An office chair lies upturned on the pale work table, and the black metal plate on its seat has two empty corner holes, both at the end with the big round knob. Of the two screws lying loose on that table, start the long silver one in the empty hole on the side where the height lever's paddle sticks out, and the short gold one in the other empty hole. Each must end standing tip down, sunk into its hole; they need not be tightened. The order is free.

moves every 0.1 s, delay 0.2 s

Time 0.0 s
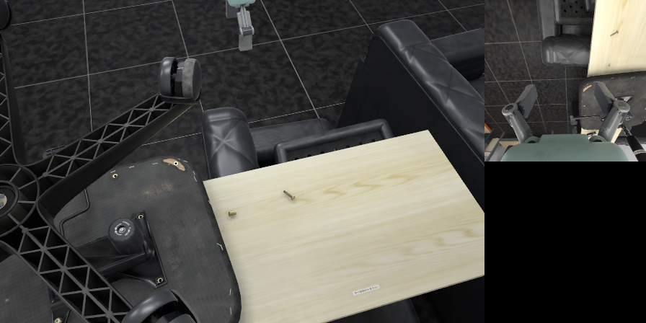C557 R499631416500600500526500403096e569597437

hold
B503500498
B512500494
B524500488
B537500482
B548501477
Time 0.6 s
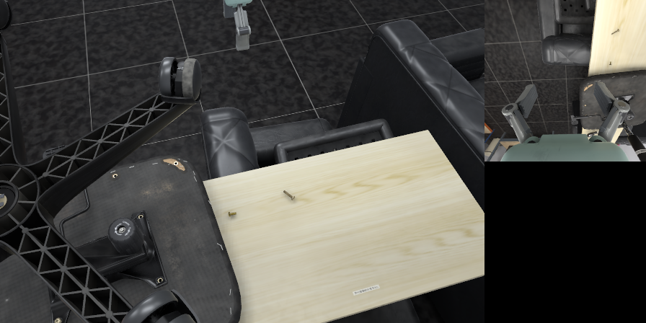C557 R494632416500600500525500403096e564597437

B558502472
B563503469
B567504467
B569505465
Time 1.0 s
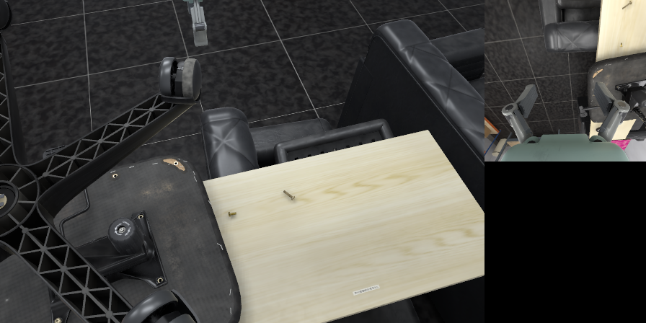C557 R471631420500600500517500401096e542597435

B568506466
B565506467
B560505470
B553504474
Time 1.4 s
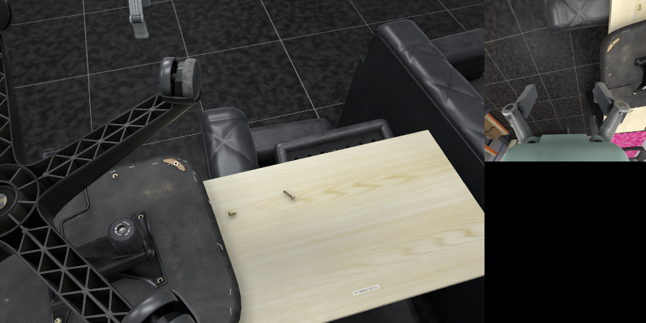C557 R442631426500600500508500400096e514597434

B542504479
B531503485
B518502491
hold
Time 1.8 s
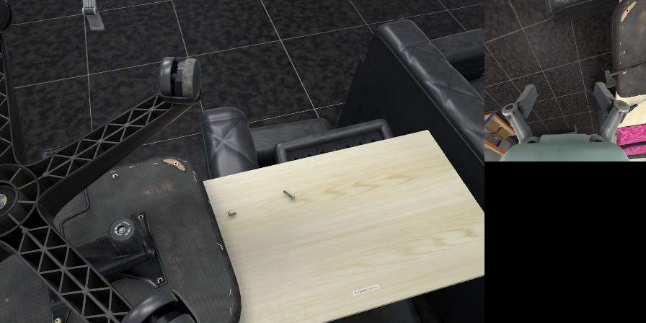C557 R422631432500600500501500400096e495597435

hold
hold
hold
hold
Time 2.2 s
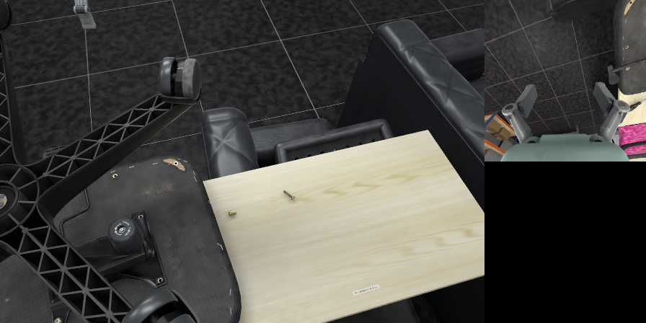C557 R421631432500600500501500400096e494597435

hold
R500503500e500503500
R500510500e500510500
R500519500e500518500
R500525500e501523500
R500527500e501524500
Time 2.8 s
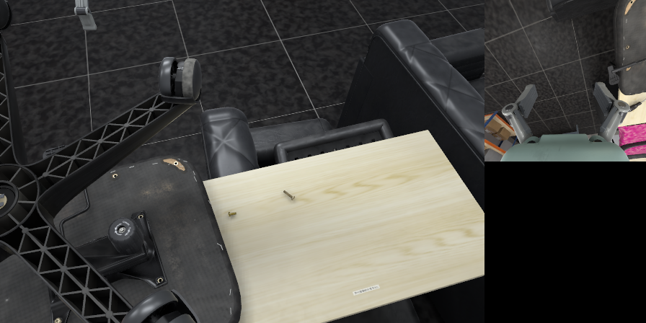C557 R421634432500600500501500400096e494600435

R500524500e501523500
R500521500e500522500
R500512500e499518500
hold
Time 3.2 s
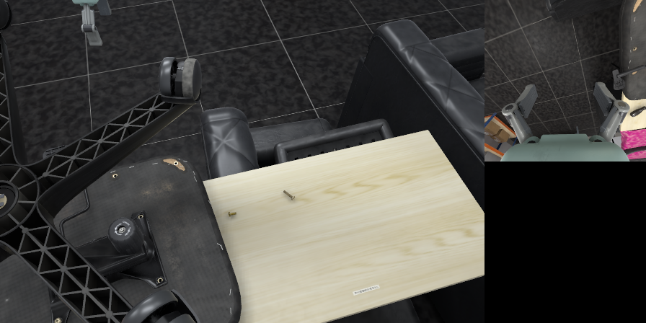C557 R421645432500600500501500400096e494610435

hold
hold
hold
hold
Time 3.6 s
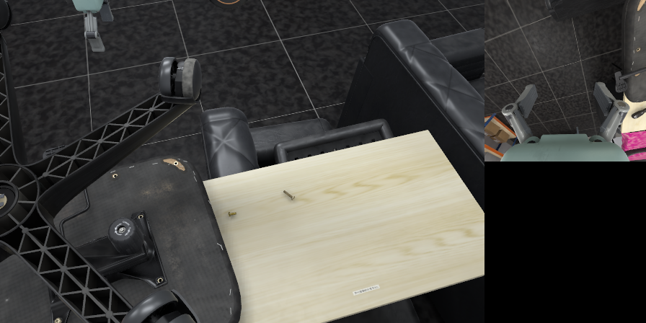C557 R421647432499600500501500400096e494612435

R506505496500501501460
R513511490500503502460
R524518482500506503460
R532523476500508504460
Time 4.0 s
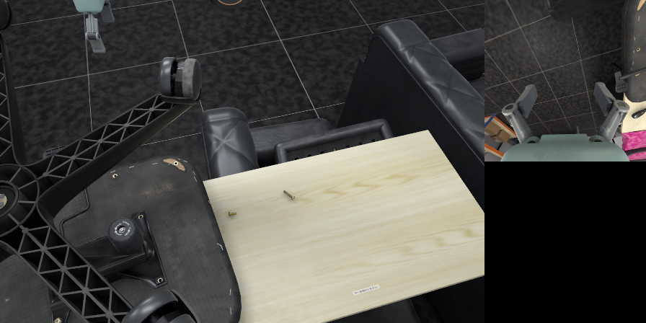C557 R423649430498600500499500400090e497615434

R541527471501510505460
R545528469501510505460
R546526468500510504472
R547525468500510503500
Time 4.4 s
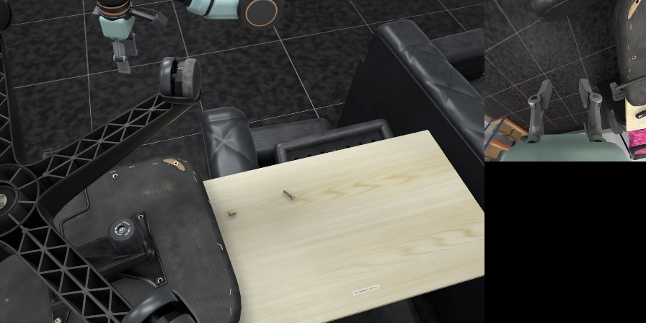C557 R439659419491600502486501401035e515626431

R549524469501510503500
R549523469501510503500
R548521470500510502500
R550520469500510502500
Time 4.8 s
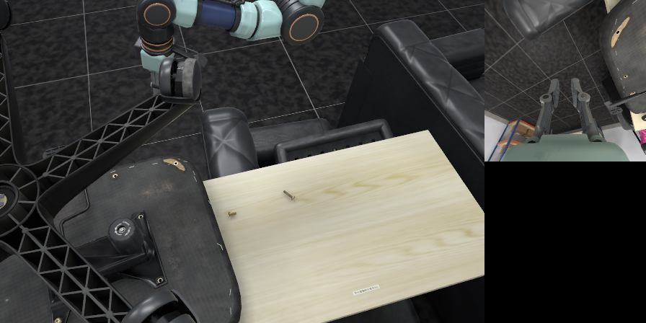C557 R458668407487599505472501404022e534632430

R550519470500510501500
R551520469500510501500
R550519469500510501500
R551519468500510501500
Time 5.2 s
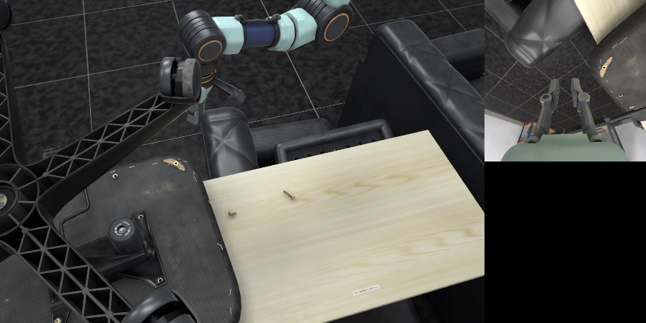C557 R479676394485598508458501409022e548635434

R550519469500510501500
R550519469500510501500
R549519469500510500500
R551519468500510500500
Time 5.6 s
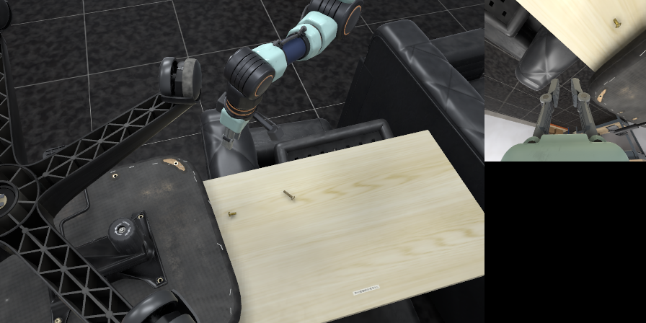C557 R500684382483598511445500416022e553635438

R550519468500510501500
R548520470501509501500
R540517474501508500500
R530513479500506500500
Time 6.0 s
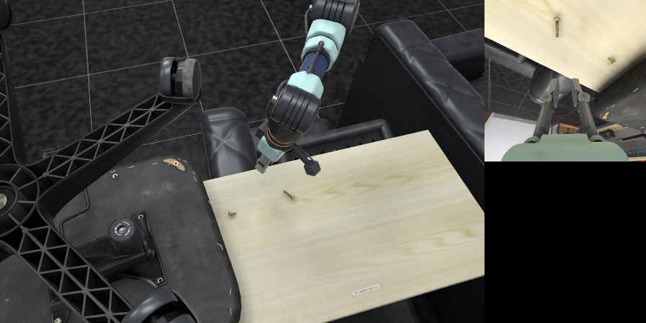C557 R518691371482597515435499424022e552635436

R520509486500504499500
R512506491500503499500
R505502495
hold
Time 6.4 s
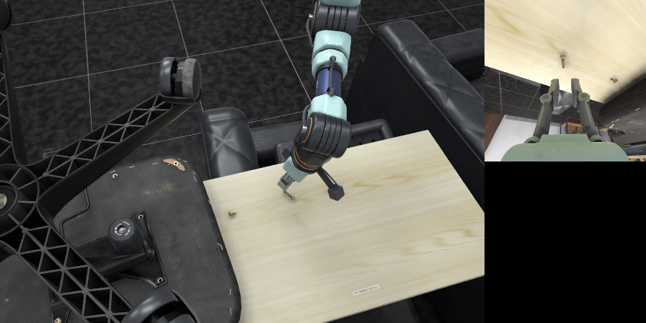C557 R529696364482597517429500429022e551634429

hold
hold
hold
hold
hold
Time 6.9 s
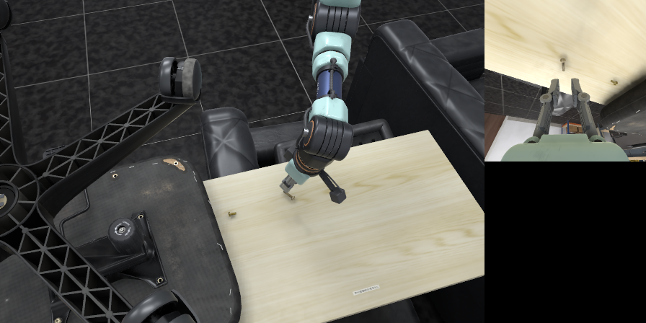C557 R530696363483597517429500430022e551634429

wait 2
R500501500501500501500
R501503499502500502500
R501504499503500503500
R501505499503500503500
R501505499504500503500
R502505499504499504500
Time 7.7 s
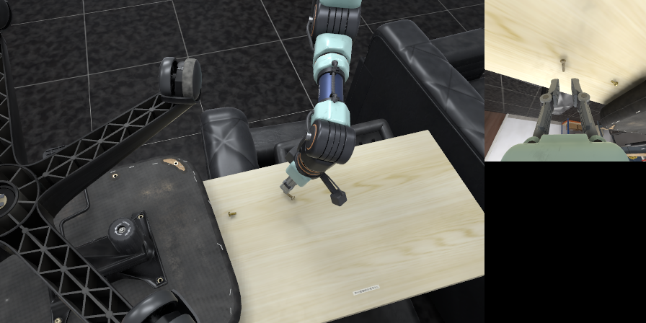C557 R530697363481596520429500430022e551634427

R502505499503500504500
R502506500503500503500
R501505499503500503500
R502505499504500503500
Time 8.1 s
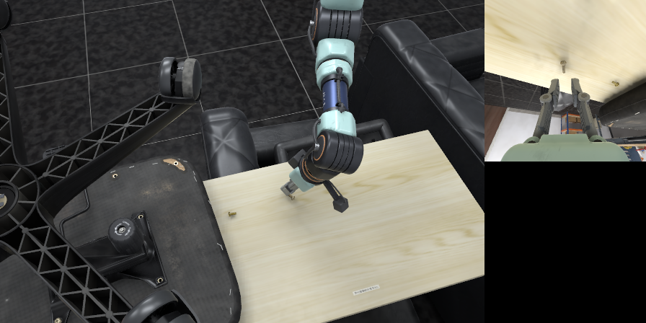C557 R531700363475594525429500430022e552634423

R502506499504500503500
R501506499503500503500
R501505499503500504500
R502505500503500504500
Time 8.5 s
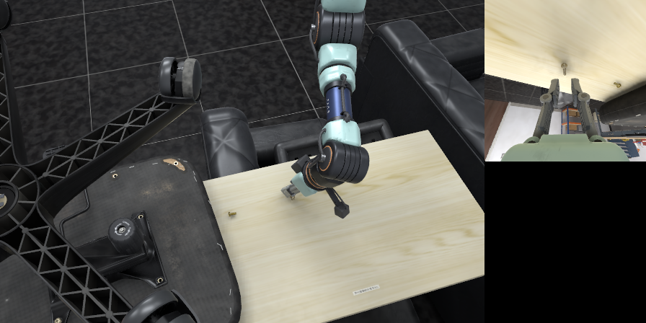C557 R531702362471591530429501429022e552633419

R502505498503500503500
R501506499503500502500
R501506499503500503500
R501505499503500503500
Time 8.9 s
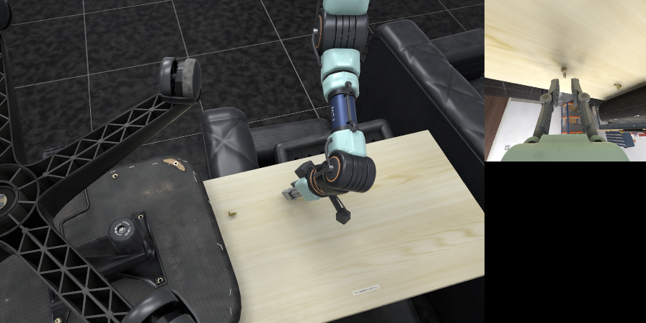C557 R532704362467588534429500430022e553632415

R502505500503500503500
R501505500502500502500
R501505500502500502500
R500506500
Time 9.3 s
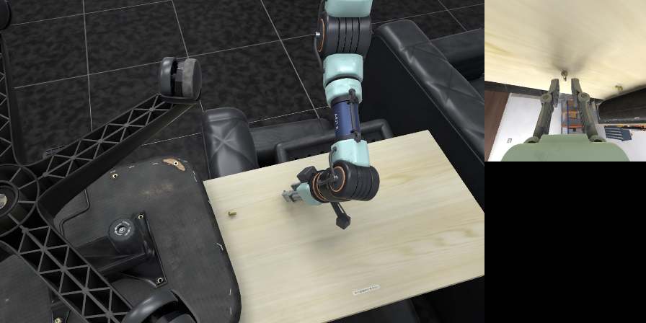C557 R533707362463585537429500429022e553631412

R501505499
R500505500
R500505501
R500505500
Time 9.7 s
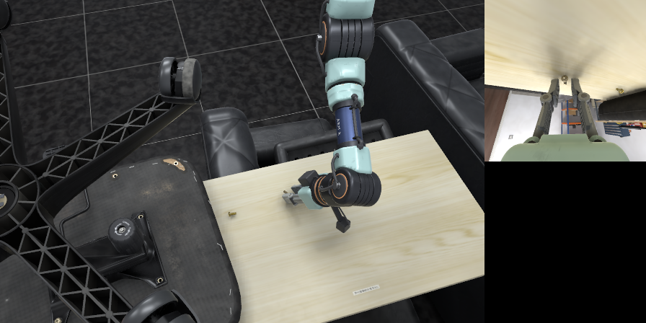C557 R533709362462584539429500430022e553630410

R500505500
R500500500
hold
hold
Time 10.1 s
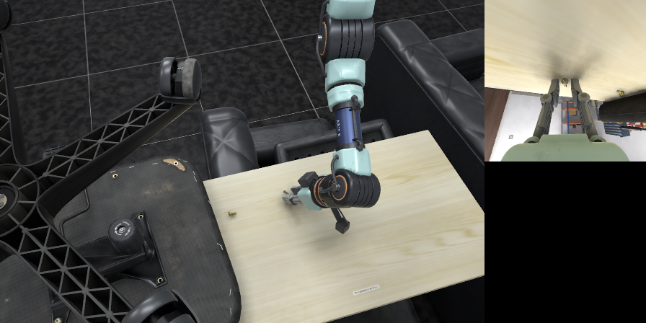C557 R533710362462584539429500430022e553630409

R500500500
hold
hold
R501500500500500500478
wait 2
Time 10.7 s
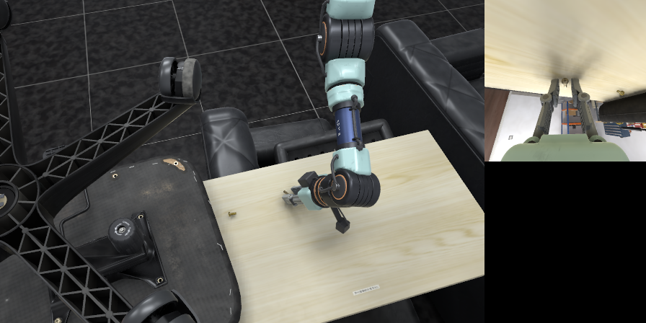C557 R533710362462584539429500430022e553630409

hold
hold
hold
R497496500498495498500
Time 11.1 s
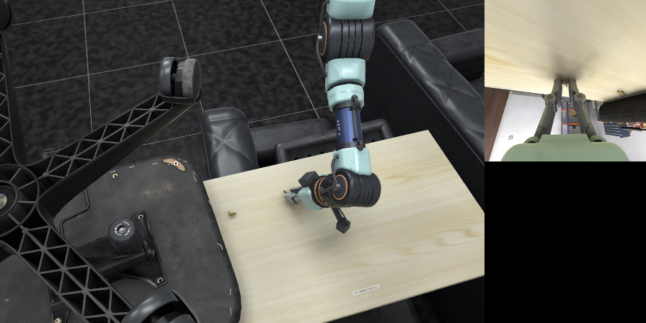C557 R533710362462584539429500430011e553630409

R494491500496489495500
R488487500494478492500
R484487498493468489500
R480487498493460487500
R477487498495456486500
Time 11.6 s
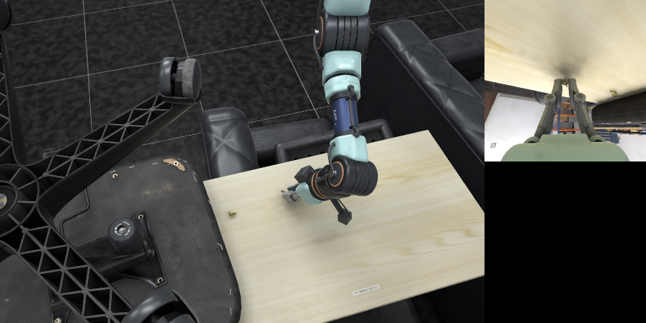C557 R531707362463588528441501419011e553633418

R475487497497454485500
R474487496499453485500
R474487495502453485500
R475487495504453486500
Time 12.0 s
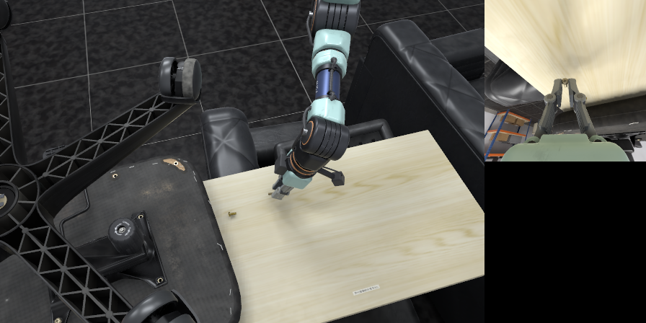C557 R521701360476597500505501400011e552635435

R475486494507453487500
R476486494510454488500
R476485493512454490500
R475485492514453491500
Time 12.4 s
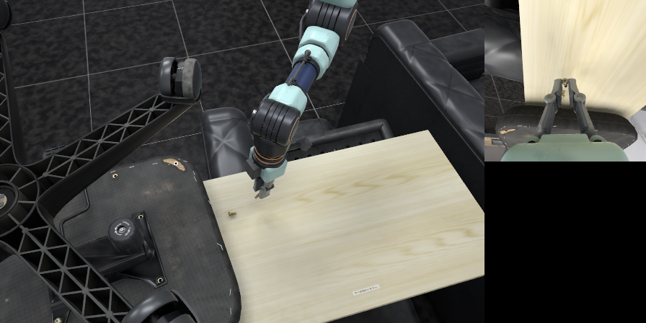C557 R510695359497600498565500424011e546634425

R476485493515454494500
R476485492515454496500
R476486493516454499500
R475487492516453502500
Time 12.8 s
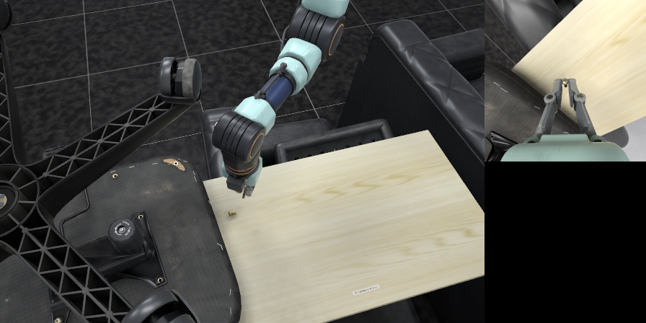C557 R500689355504598518598500480011e536628409

R475488492515453505500
R475490492514453507500
R475493493513454509500
R474494493511453511500
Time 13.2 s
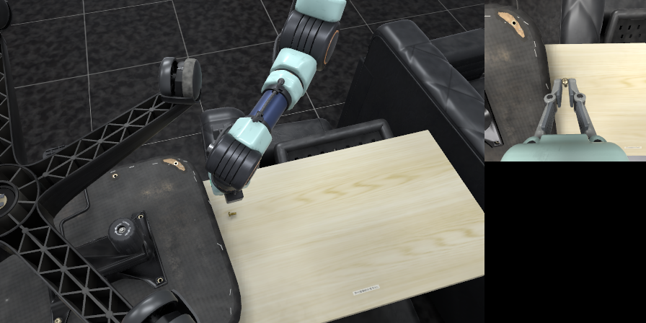C557 R491685353487593534593500537011e534624401

R472496494509453513500
R471498494507453515500
R470500493504453516500
R469501493502453516500
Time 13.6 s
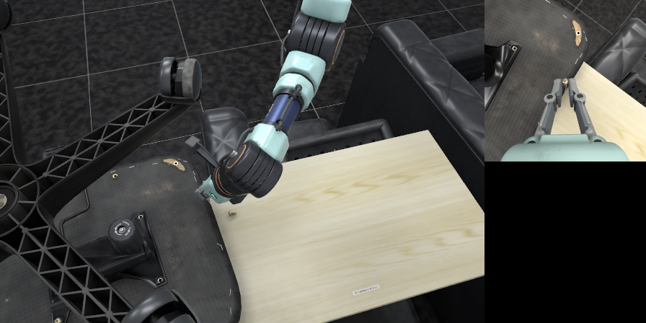C557 R479682350450582526545499589011e539628406

R470502494500458515500
R472503494498464513500
R476504494497472509500
R479504495497478507500
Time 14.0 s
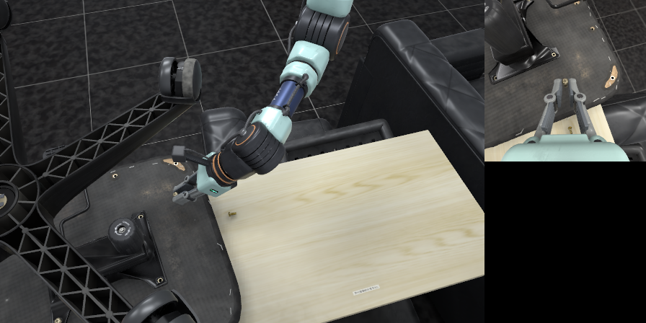C557 R466683347429570491486499599011e543632420

R486503495497487505500
R492502497498493503500
R497501498
hold
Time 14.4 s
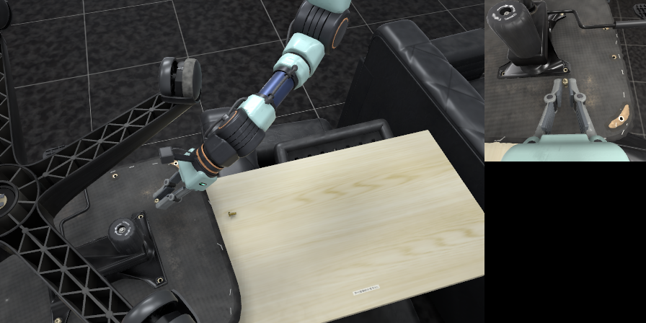C557 R458684345428563470461500592011e543633424

hold
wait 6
R499500500
R497500499
R495500498
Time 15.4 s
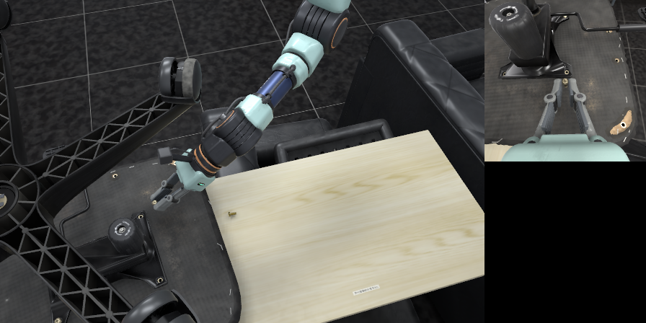C557 R458685345429563469460500592011e543633424

R494500497
R494500498
R494500498
R494501498500500499500
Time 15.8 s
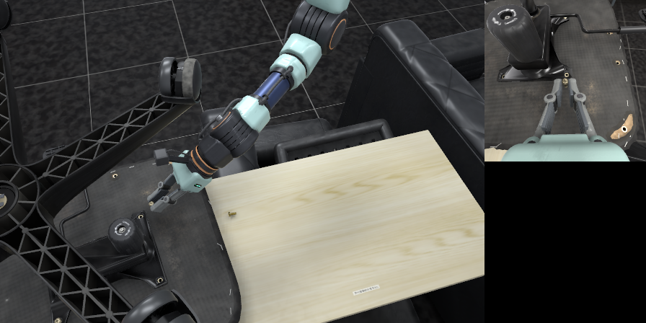C557 R455685344429563469460500592011e541633422

R494500498
R495500498
R495500498
R494501498
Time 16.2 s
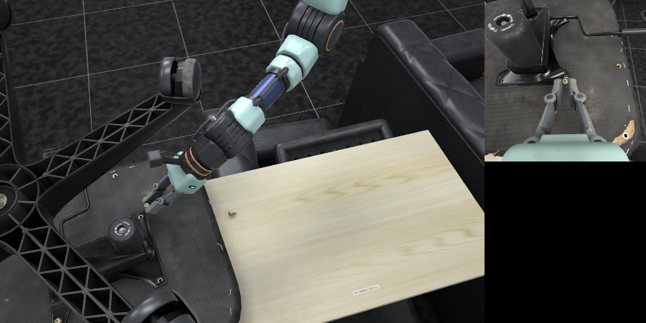C557 R453685343429563469460500592011e540632421

R494501498
R495501498
R495501498
R494500498
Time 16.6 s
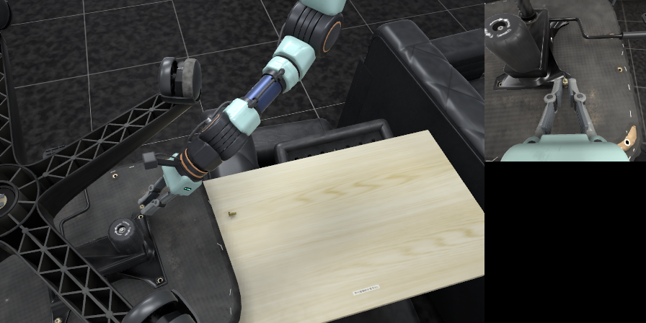C557 R451685342429563469460500592011e538631419

R494501498
R496502498
R497502499
R499502499
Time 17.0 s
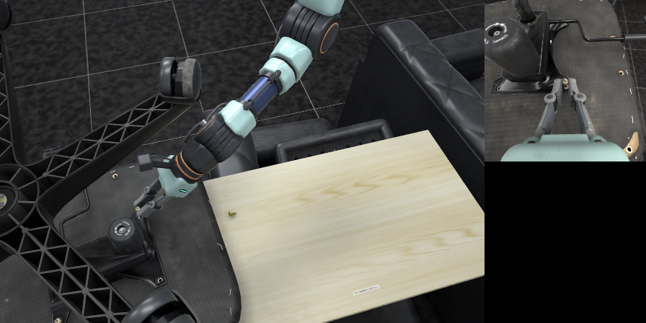C557 R449686341429563469460500592011e536631417

R499504500
R500504500
R500504500
R500504500
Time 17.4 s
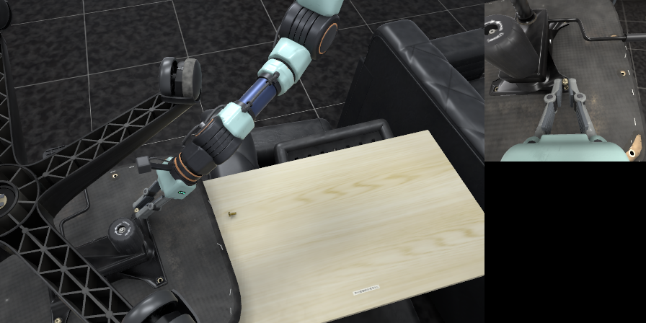C557 R448687341429563469460500592011e536631417

R500504500
hold
R500500500
hold
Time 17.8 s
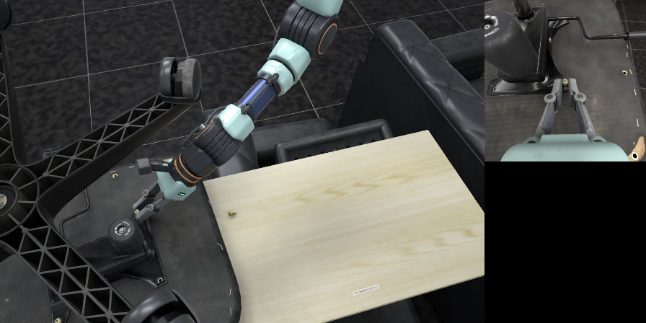C557 R448688341429563469460500592011e536630416

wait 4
R501499500
R501498500
R500497500
R500497501
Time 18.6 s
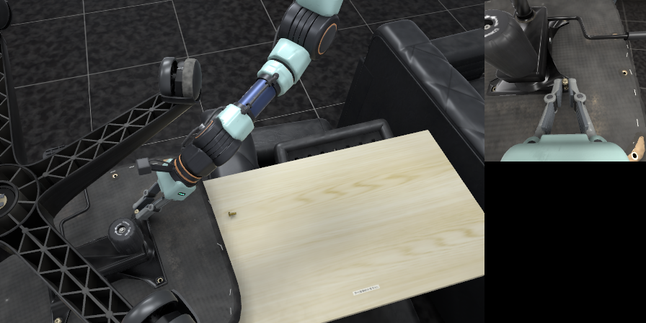C557 R448688341429563469460500592011e536630416

R500499501
R500502501
R500503500
R500503500
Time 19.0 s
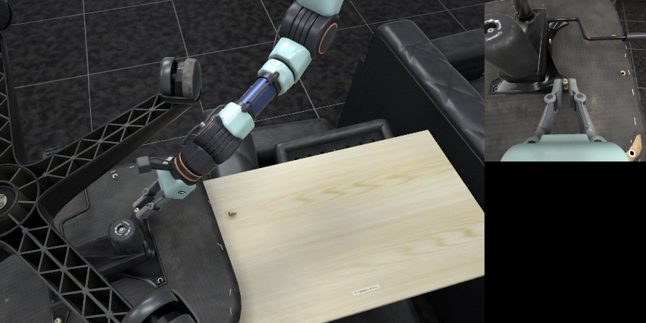C557 R448687341429563469460500592011e536631417

hold
R500501500
R500501500
hold
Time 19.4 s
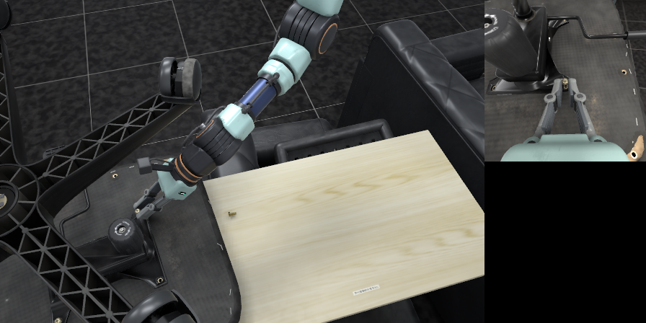C557 R448688341429563469460500592011e536631417

R500500500
hold
hold
hold
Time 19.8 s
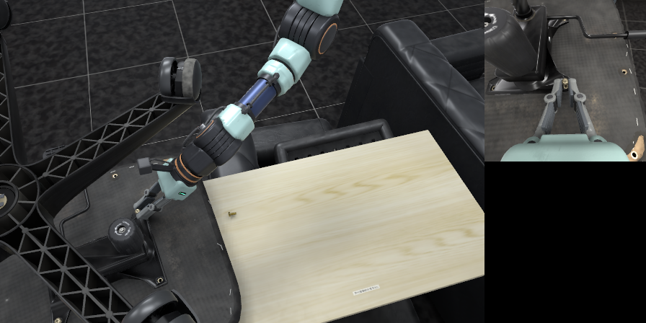C557 R448688341429563469460500592011e536630417

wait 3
R500498500
R500497500
R500497500
hold
R499500499
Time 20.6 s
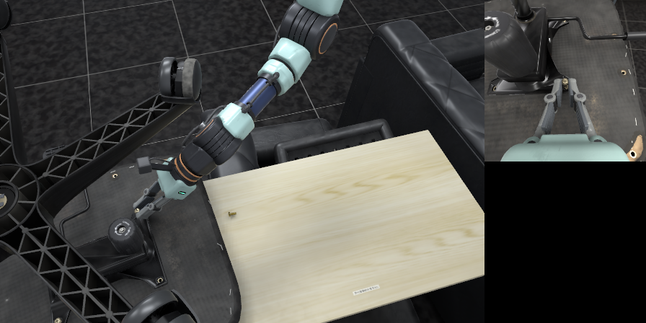C557 R448687341429563469460500592011e536631417

R499502499
R500503500
R501503501
hold
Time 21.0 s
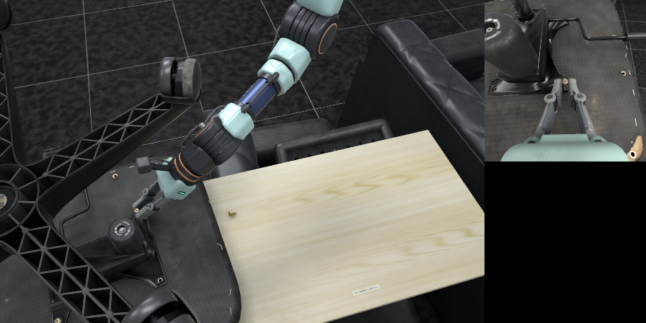C557 R448688341429563469460500592011e536630416

R500501500
hold
R500501500
R500501499
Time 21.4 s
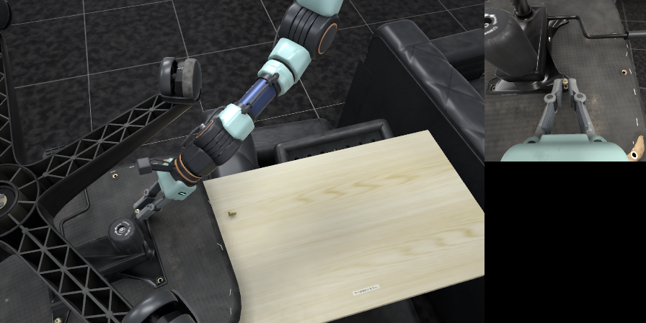C557 R448688341429563469460500592011e536630417

R500502500
R500502500
hold
R500500500
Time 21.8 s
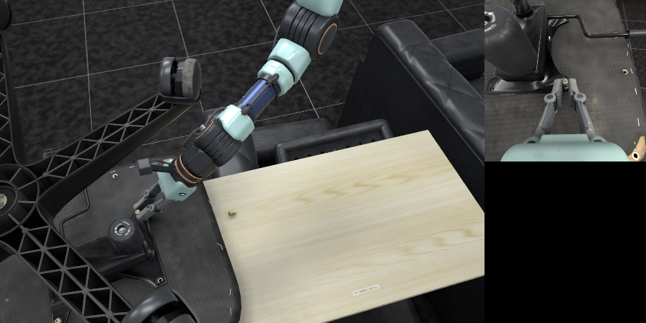C557 R448689341429563469460500592011e536630416

hold
hold
hold
hold
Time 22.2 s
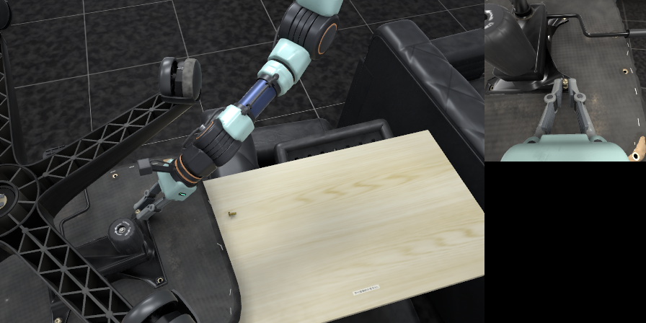C557 R448689341429563469460500592011e536630416

hold
R500500499500500500511
hold
hold
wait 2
